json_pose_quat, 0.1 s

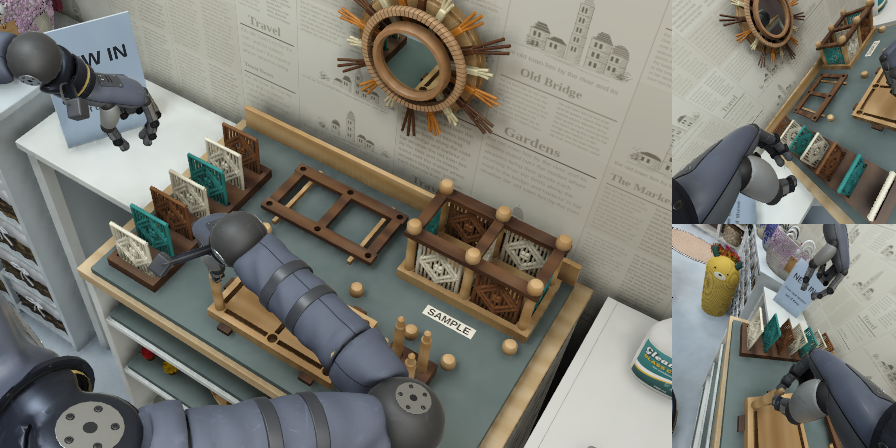R 417 21 934, 1 4 -100, 40 91 4, 0, tips 16 36 124, 17 55 126, 6 45 63, -10 43 56, -22 42 51. L 467 257 1017, 0 0 -100, -96 26 0, 20, tips 15 -30 124, 24 -64 125, 6 -65 125, -10 -40 66, -21 -39 60. Base. Camera -23 -618 1931, 48 43 -76, 68 -74 1
{"right": {"position": [0.417, 0.021, 0.934], "rotation": [0.002, 0.205, 0.978, 0.022], "gripper": 0.000, "thumb": [0.016, 0.036, 0.124], "index": [0.017, 0.055, 0.126], "middle": [0.006, 0.045, 0.063], "ring": [-0.010, 0.043, 0.056], "little": [-0.022, 0.042, 0.051]}, "left": {"position": [0.467, 0.257, 1.017], "rotation": [0.001, -0.607, 0.795, -0.002], "gripper": 0.020, "thumb": [0.015, -0.030, 0.124], "index": [0.024, -0.064, 0.125], "middle": [0.006, -0.065, 0.125], "ring": [-0.010, -0.040, 0.066], "little": [-0.021, -0.039, 0.060]}, "base": [0.000, 0.000, 0.000]}

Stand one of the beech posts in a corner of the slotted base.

{"right": {"position": [0.417, 0.019, 0.919], "rotation": [0.000, 0.206, 0.978, 0.017], "thumb": [0.018, 0.048, 0.120], "index": [0.019, 0.043, 0.121], "little": [-0.021, 0.041, 0.051]}, "left": {"position": [0.468, 0.257, 1.017], "rotation": [0.000, -0.607, 0.795, -0.001], "index": [0.024, -0.064, 0.126]}}
